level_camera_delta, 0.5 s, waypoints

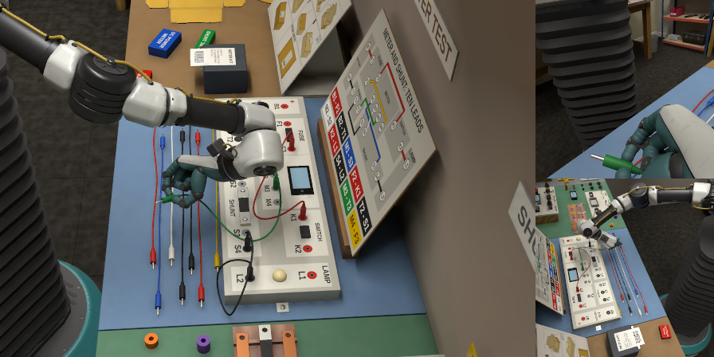R -159 1025 992, -55 73 -40, -61 -2 79, 0, tips 18 35 106, 19 56 108, 7 45 63, -10 43 56, -22 42 51. Base. Camera 1131, 2 69 72, 100 -3 0

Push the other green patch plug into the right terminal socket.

R554466599477519478499t501510495i502490494m500501499r500500500l500500500 B500500500
